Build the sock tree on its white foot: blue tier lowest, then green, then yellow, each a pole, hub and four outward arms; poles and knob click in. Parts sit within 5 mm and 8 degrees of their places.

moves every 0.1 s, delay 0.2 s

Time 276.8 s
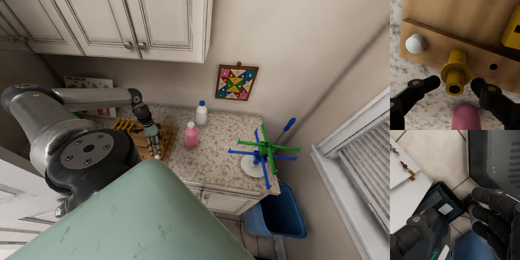C548 R561778176500600500428500570040t500470645i523528646m500528646r477528646e582632176 L446660369517598497490505599035t500528645i523399630m500475646r477397629e390555322 E545548

Lt500496500m500503500
L501499498500500499500t500495500m500505500
Lt500495500
Lt500495500m500505500
Lt500495500m500505500
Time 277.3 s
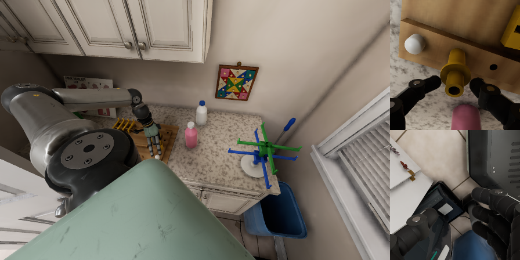C548 R562778176500600500428500570040t500470645i523528646m500528646r477528646e582632176 L446660369517598497490505599033t500527645i523399630m500476647r477397629e389555322 E545548

Lt500495500m500505500
Lt500495500m500505500
Lt500495500m500505500
Lt500499500m500501500
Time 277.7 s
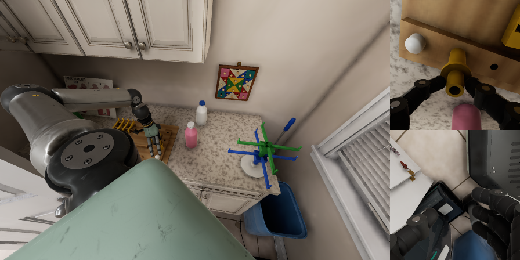C548 R562778176500600500428500570040t500470645i523528646m500528646r477528646e582632176 L446660369518598497490505599020t500520645i523399630m500483647r477397629e389555322 E545548

Lt500490496i500501500m500515493r500503502
Lt500481491i500503503m500529484r500506505
Lt500474486i500506505m500538476r500506505
Li500506505m500536478r500506505
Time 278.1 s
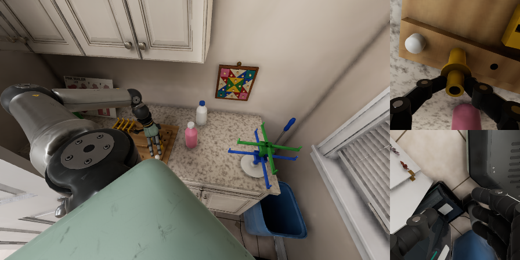C548 R562778176500600500428500570040t500470645i523528646m500528646r477528646e582632176 L446660369518598497490505599016t500518645i523399631m500485647r477398630e389555322 E545548

Li500507505m500536478r500506505
L500498498t500476488i500506504r500507505
L500494498i500504503r500507504
L500489499i500505503r500507504
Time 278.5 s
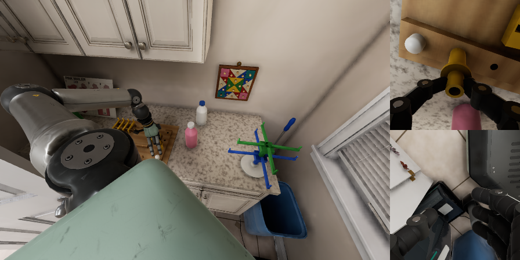C548 R562778176500600500428500570040t500470645i523528646m500528646r477528646e582632176 L446660369518598497490505599013t500516644i523406637m500486645r477405635e389555322 E545548

L500485499r500507504
L501483498i500502501r500507504
L504483497500501500500i500503501r500507504
L510484495500502500500i500503502r500507503
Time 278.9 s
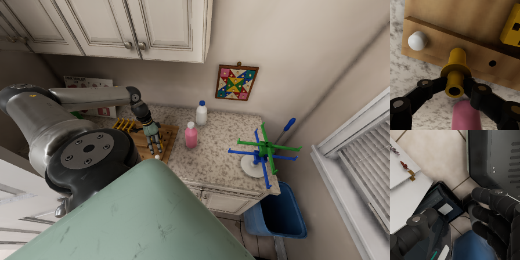C548 R562778176500600500428500570040t500470645i523528646m500528646r477528646e582632176 L446656369518598497490505599013t500516644i523413641m500486645r477413640e389555320 E545548

L524489492501505500500e505504507
L537495488501508500500i500504502
L546498484502510500500i500501500
L550500482502511500500
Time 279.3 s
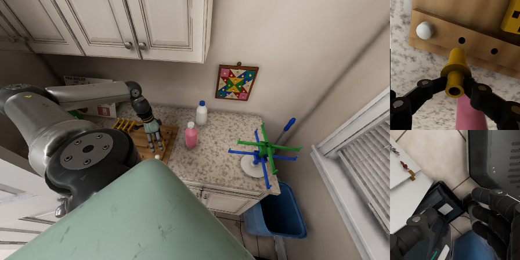C548 R562778176500600500428500570040t500470645i523528646m500528646r477528646e583632176 L451650367518598497494504600013t500516644i523415642m500486645r477422645e389555321 E545548

L551499481503511500500i500502500
L551496480504511499500
L550493479503512499500i500504502
L549491478501512499500
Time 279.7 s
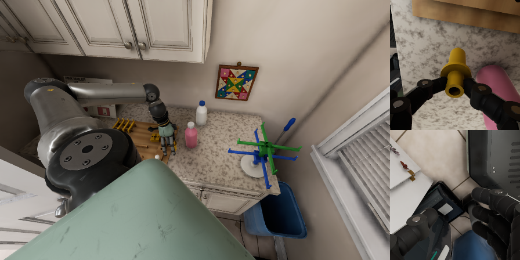C548 R561778176500600500428500570040t500470645i523528646m500528646r477528646e582632176 L472650360517598497510501599013t500516644i523418643m500486645r477423645e397555332 E545548

L549487478500512499500
L548484480500513499500e539496529
L548480481500514499500
L546477483500513500500
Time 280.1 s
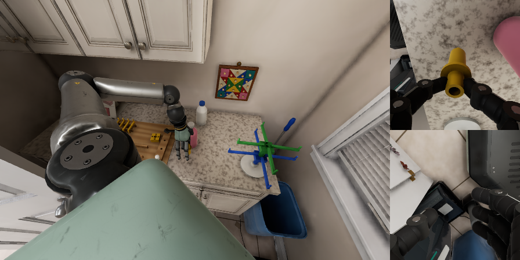C548 R561778176500600500428500570040t500470645i523528646m500528646r477528646e582632176 L494646352518598497528498596013t500516644i523421645m500486645r477423645e411556344 E545548

L545474484500513500500
L545472486500513499500e547485516
L545470488499513499500e547477513
L545468490500513500500e550467509
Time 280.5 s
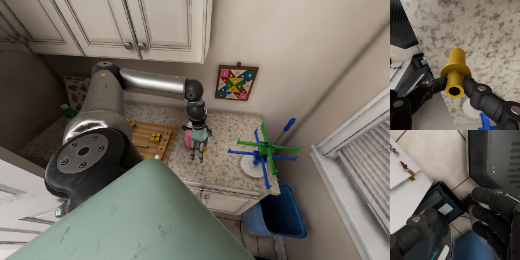C548 R561778176500600500428500570040t500470645i523528646m500528646r477528646e581632176 L514637344517598494547498588013t500516644i523422645m500486645r477422645e430553355 E545548

L543468493500513500500e549464503
L544467495500513500500e548465499
L543467497499512501500e547466495
L543467498499512501500e549466490
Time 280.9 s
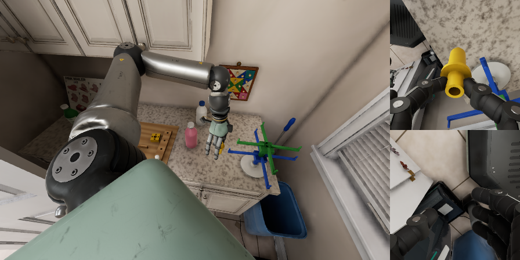C548 R561778176500600500428499570040t500470645i523528646m500528646r477528646e582632176 L533624340515598490564498577013t500516644i523422645m500486645r477422645e451540359 E545548

L545467498499512501500e549469487
L544469498499512501500e549469482
L544469499499511501500e550472478
L545469500500511501500e552478475
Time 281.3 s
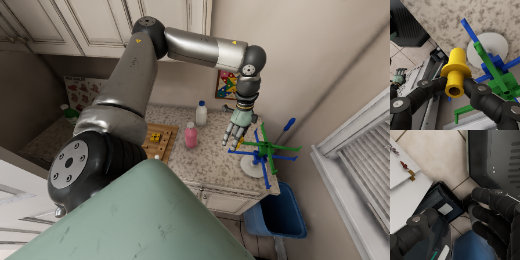C548 R561778176500600500428499570040t500470645i523528646m500528646r477528646e581632176 L550612340511598487575500566013t500516644i523422645m500486645r477422645e472525356 E545548

L546473500500511501500e554480469
L547477500500511501500e556481462
L541488500500509500500e550492466
L534500500500508500500
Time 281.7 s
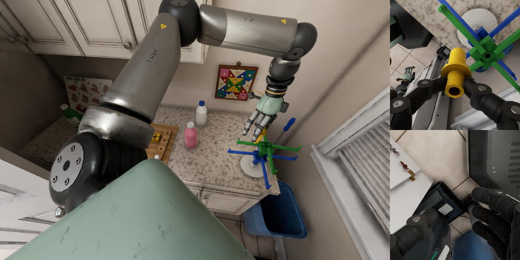C548 R561778176500600500428499570040t500470645i523528646m500528646r477528646e581632176 L573598340506598483587504550013t500516644i523422645m500486645r477422645e494514345 E545548

L524514501500506500500
L514524501500504500500
L506524501
L501518501
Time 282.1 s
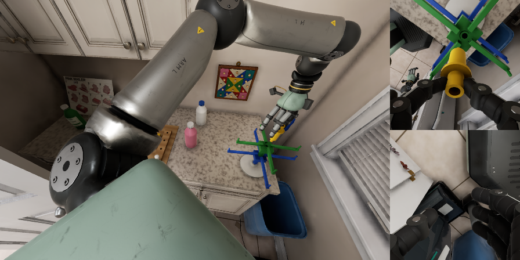C548 R560778177499600500428499570040t500470645i523528646m500528646r477528646e581632176 L588597340502598482592505538013t500516644i523422645m500486645r477422645e512514333 E545548

L498510500
hold
hold
hold
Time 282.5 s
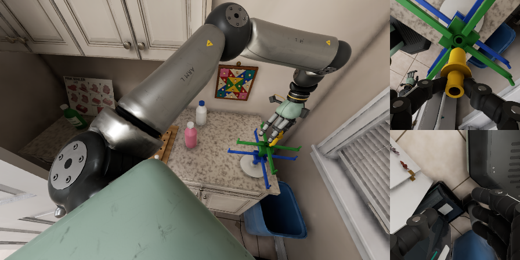C548 R561778176500600500428499570040t500470645i523528646m500528646r477528646e581632175 L590606340502598482593505537013t500516644i523422645m500486645r477422645e515519333 E545548

hold
hold
L497499501
L496499501
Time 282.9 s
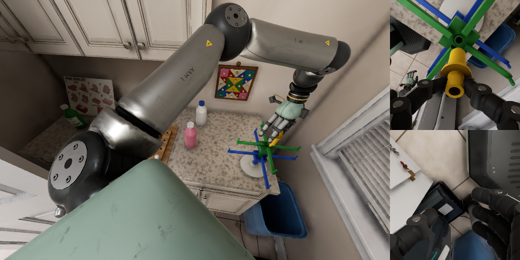C548 R561778176500600500428499570040t500470645i523528646m500528646r477528646e581632176 L590606340502598482593505537013t500516644i523422645m500486645r477422645e515519334 E545548

L496499501
hold
hold
hold
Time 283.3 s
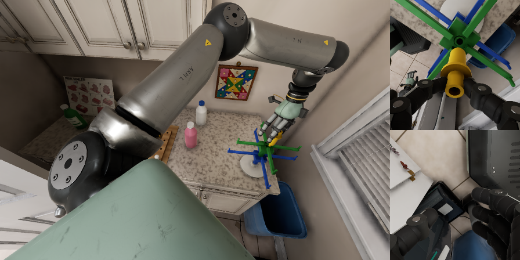C548 R561778176500600500428499570040t500470645i523528646m500528646r477528646e581632176 L590606340502598482593505537013t500516644i523422645m500486645r477422645e515519334 E545548

L498502502
L497505505
L497506505501500501500
L497506504
L498504501
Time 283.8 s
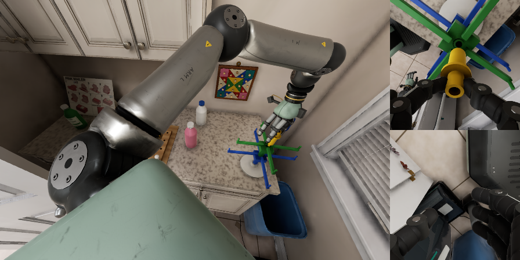C548 R561778176500600500428499570040t500470645i523528646m500528646r477528646e581632176 L590607342502598482593505537013t500516644i523422645m500486645r477422645e515520334 E545548

L498501500
hold
hold
hold
hold
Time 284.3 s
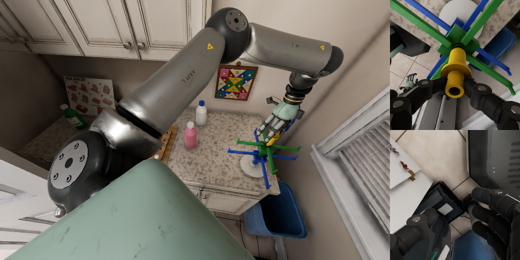C548 R561778176500600500428499570040t500470645i523528646m500528646r477528646e581632176 L589609343501599483593506537013t500516644i523422645m500486645r477422645e516521334 E545548

L498501500500500499500
L498503500
L497505500
L497505499
L498504499
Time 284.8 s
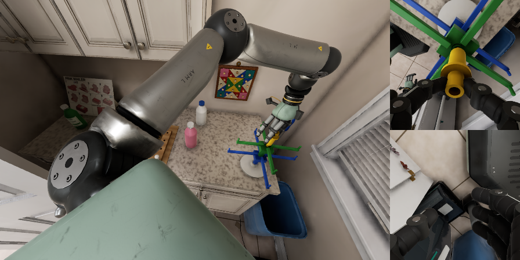C548 R561778176500600500428499570040t500470645i523528646m500528646r477528646e581632176 L589610343502599483593505537013t500516644i523422645m500486645r477422645e515521335 E545548

L498504500
L498504500
L498505500
L498504500
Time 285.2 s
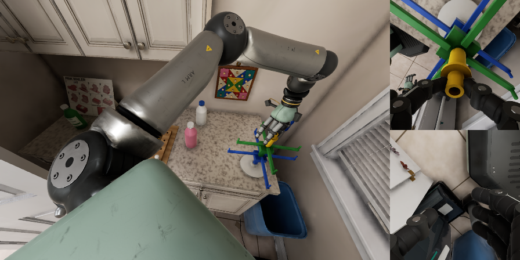C548 R561778176500600500428499570040t500470645i523528646m500528646r477528646e581632176 L589612343502599483593505537013t500516644i523422645m500486645r477422645e515522336 E545548

L498503500
hold
L498500499
hold
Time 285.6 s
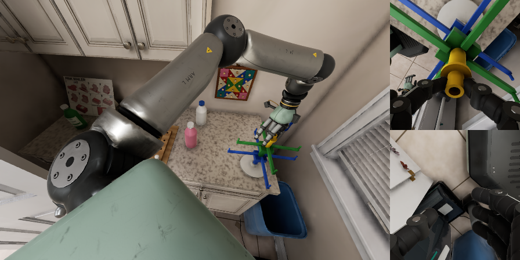C548 R561778176500600500428499570040t500470645i523528646m500528646r477528646e581632175 L589614343502599483593505537013t500516644i523422645m500486645r477422645e515523336 E545548

hold
L499501500
L499503500
L498505500
L498507500
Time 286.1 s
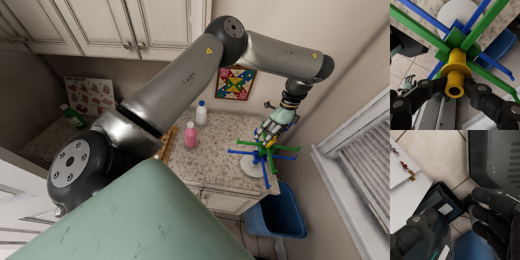C548 R561778176500600500428499570040t500470645i523528646m500528646r477528646e581632176 L589615343502599483593505537013t500516644i523422645m500486645r477422645e515524336 E545548

L498510500
L497512500
L497514500
L497517500
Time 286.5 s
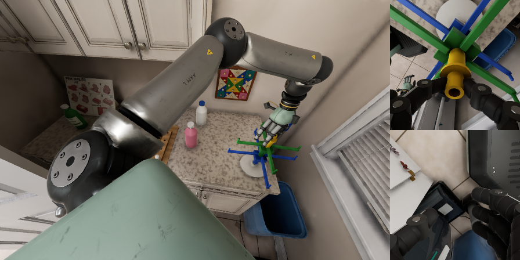C548 R561778177500600500428499570040t500470645i523528646m500528646r477528646e582632176 L590615343502599483593504537012t500516643i523422645m500486645r477422645e516525337 E545548

L497519500
L497519499
L496519499499500502500
L496519499
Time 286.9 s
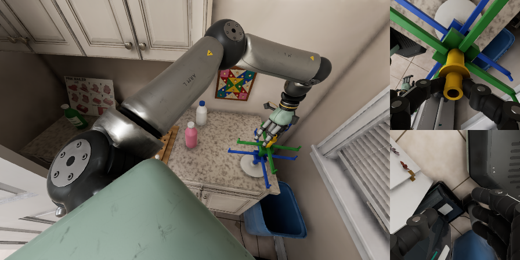C548 R561778177500600501428499570040t500470645i523528646m500528646r477528646e582632177 L591616344503599483593503537012t500514643i523422645m500485645r477422645e516525337 E545548

hold
hold
L496514499
L496509499
L497505499
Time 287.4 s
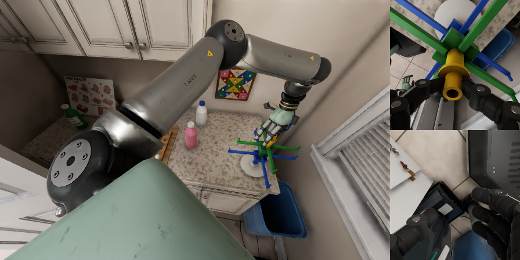C548 R561778177500600501428499570040t500470645i523528646m500528646r477528646e582632177 L591616344503599483593503537012t500514642i523422645m500484645r477422645e517526338 E545548

L497501499
L496499499
L497498499
hold
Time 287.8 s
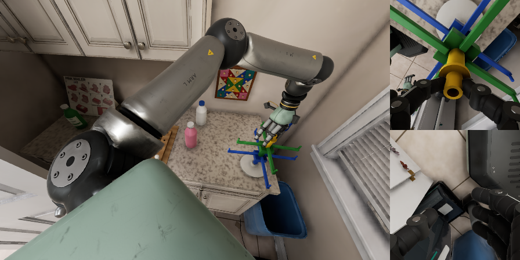C548 R561778176500600500428499570040t500470645i523528646m500528646r477528646e582632176 L590615343502598483593505537013t500515643i523422645m500485645r477422645e516525336 E545548

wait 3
L497499499
hold
L498499499
hold
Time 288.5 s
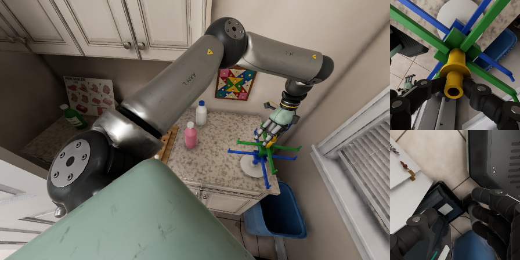C548 R561778176500600500428499570040t500470645i523528646m500528646r477528646e581632175 L589615343501598483593505537013t500515643i523422645m500485646r477422645e515524336 E545548

hold
L498498499
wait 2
Lt500480490i500501500m500531484
Lt500489497m500520492
Lt500511507i500502501m500500502r500502501
Lt500541507i500503501m500469507r500503501
L498499499t500552503m500453504r500503502
Lt500550497m500455501
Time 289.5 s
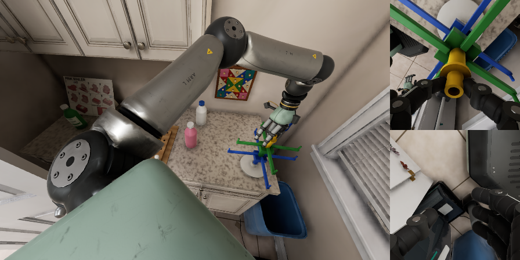C548 R561778176500600500428499570040t500470645i523528646m500528646r477528646e581632175 L589615342501598483593505537014t500516644i523423645m500485646r477422645e515524336 E545548

L498500500t500533494m500473497
Lm500480494
Lr500501500
L498498500t500502498i500503501m500493497r500502500
